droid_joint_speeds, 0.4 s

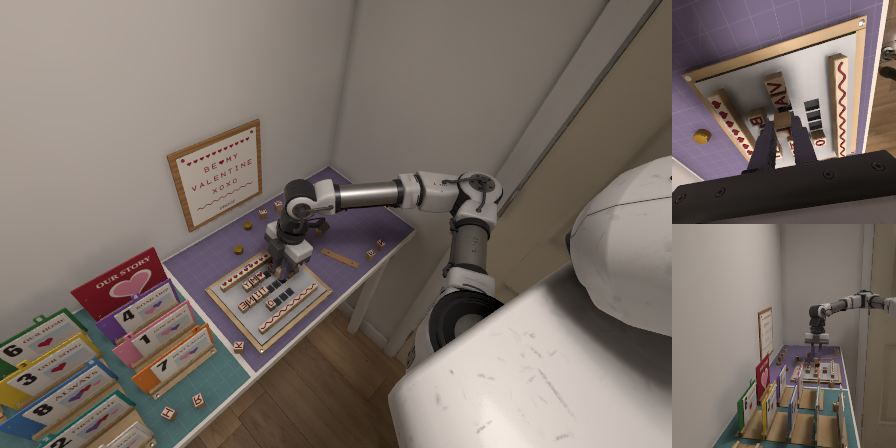R joints 57 94 -94 124 -82 75 -37, 628 80 59, -5 20 -98, -98 -22 0, 19. Torso joints 611. Base. Camera 218 287 780, 50 -43 -75, -52 -85 14

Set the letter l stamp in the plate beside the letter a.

[0.00, -0.02, -0.04, -0.01, -0.02, 0.00, -0.10, 1.00, 0.000, 0.000, 0.000, 0.000]
